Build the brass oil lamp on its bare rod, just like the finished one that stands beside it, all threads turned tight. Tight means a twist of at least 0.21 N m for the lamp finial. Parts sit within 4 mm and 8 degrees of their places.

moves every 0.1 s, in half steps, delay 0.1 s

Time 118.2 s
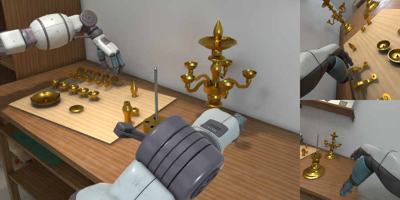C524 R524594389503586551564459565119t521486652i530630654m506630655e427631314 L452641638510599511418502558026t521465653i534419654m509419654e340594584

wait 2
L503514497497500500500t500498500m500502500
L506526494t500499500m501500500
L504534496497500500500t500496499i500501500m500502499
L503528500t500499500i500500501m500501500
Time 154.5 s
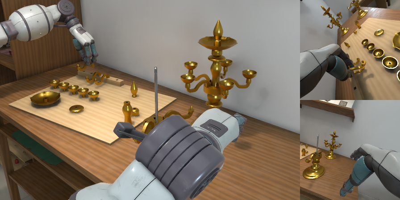C524 R524594389503586551564459565119t521486652i530630654m506630655e426631314 L424631647510599509423502564003t522455653i533432655m509432654e322589588

L539476382499522501500
L541478383499522501500
L542478382497522500500
L542478382497520500500
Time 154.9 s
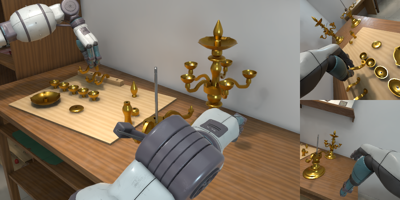C524 R524594389503586551564459565119t521486652i530630654m506630655e427631314 L432627624510599509433500574003t522455653i533432655m509432654e319592587

L542478382497520503500e520510495
L542478382497522503500e528508495
L542476382499522501500e534510495
L542476382499520501500e540512492
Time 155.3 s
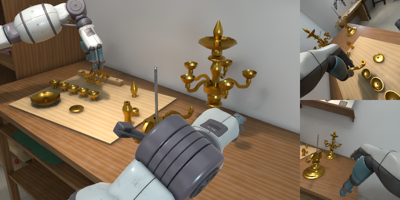C524 R524594389503586551564459565119t521486652i530630654m506630655e427631314 L441622600510599507444500583003t522455653i533432655m509432654e322594586

L542476382499520501500e545514490
L541476383497520500500e553512488
L541480381499522501500e557514487
L542478382499522501500e564512486
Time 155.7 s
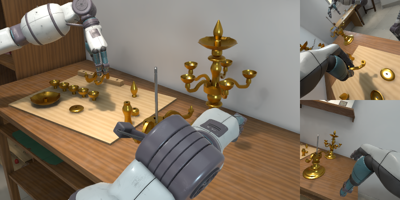C524 R524594389503586551564459565119t521486652i530630654m506630655e426631314 L449618577510599505456500590003t522455653i533432655m509432654e331596584

L542476385499520501500e568510485
L541476383497520503500e571510479
L541476383499520501500e575508478
L542476382499522501500e580506473
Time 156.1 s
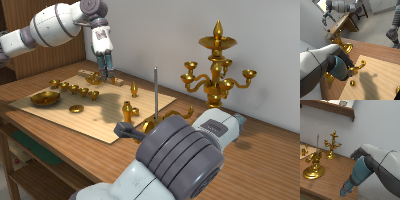C524 R524594389503586551564459565119t521486652i530630654m506630655e427631314 L458613553510599503470500595003t522455653i533432655m509432654e344599581

L541478383499522501500t501487496i499507498e580506471
L541476383499520501500
L541478383499520501500
L541476383499520501500
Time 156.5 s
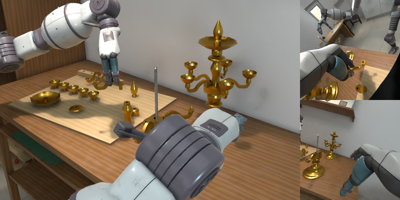C524 R524594389503586551564460565119t521486652i530630654m506630655e427631314 L466609530509600502484499599003t522455653i534432655m509432654e360599575

L541476383499520501500
L541476383499520501500
L541478383499520501500
L541478383500520500500e588482444
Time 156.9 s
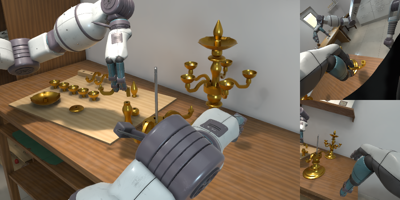C524 R524594389503586551564460565119t521486652i530630654m506630655e427631314 L475604506508600500498500600003t522455653i534432655m509432654e379599566

L541478383500520500500
L541478386500520500500
L539484393499520501500
L536500419500514500500
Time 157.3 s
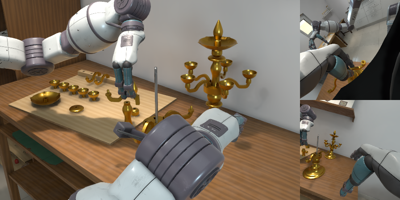C524 R524594389503586551564460565119t521486652i530630654m506630655e427631314 L483600483507600499512500599003t522455653i534432655m509432654e396595554

L529522447499508499500e532486472
L522534476499504499500e508482500
L514532495e501486507
L508524503
